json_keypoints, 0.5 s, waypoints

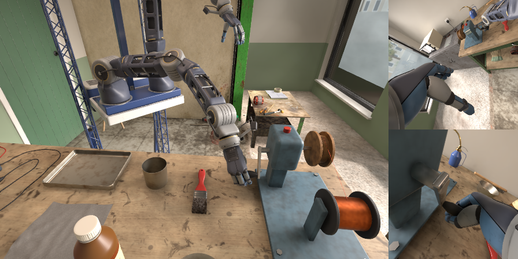R 960 -11 42, 30 29 -91, 71 -71 0, 0, tips 11 34 103, 17 40 104, 3 40 103, -11 38 102. L 528 339 370, 0 0 -100, -100 0 0, 81, tips 13 10 103, 18 -89 104, 3 -89 105, -11 -90 102. Camera 1207 -401 484, -68 52 -51, 62 79 -1
{"right": {"points": [923.9, -46.4, 151.5, 952.6, -4.1, 42.5, 966.7, -18.3, 42.5], "thumb": [10.7, 34.2, 103.4], "index": [16.9, 39.8, 104.0], "middle": [2.9, 39.6, 103.3], "ring": [-10.6, 38.0, 101.7]}, "left": {"points": [528.3, 339.5, 489.9, 477.7, 339.3, 370.1, 578.3, 339.4, 369.8], "thumb": [12.6, 10.3, 103.3], "index": [17.8, -89.0, 104.3], "middle": [3.4, -89.5, 105.3], "ring": [-10.6, -90.1, 102.1]}}

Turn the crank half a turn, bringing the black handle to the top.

{"right": {"points": [943.3, -67.5, 239.1, 972.1, -24.7, 130.3, 986.3, -38.9, 130.3], "thumb": [14.9, 52.0, 96.3], "index": [16.4, 29.7, 99.1], "middle": [3.4, 36.6, 102.0], "ring": [-10.5, 38.0, 101.7]}, "left": {"points": [527.7, 338.7, 490.0, 477.2, 338.6, 370.1, 577.8, 338.7, 370.0]}}
